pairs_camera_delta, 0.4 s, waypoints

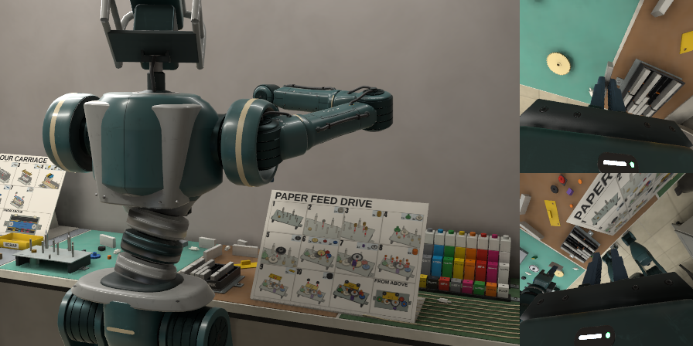R 17 10 1710, -2 99 15, 59 13 -80, 19. L -257 188 1900, -2 99 16, 98 5 -20, 8. Base. Camera 1408, 1 -99 -17

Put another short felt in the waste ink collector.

R: position x=+0 y=+0 z=+0 | L: position x=+96 y=+8 z=-27 rotation rx=+0.2 ry=+6.3 rz=+0.9 grip=-8 | base forward=+0 left=+0 turn_left=+0.0
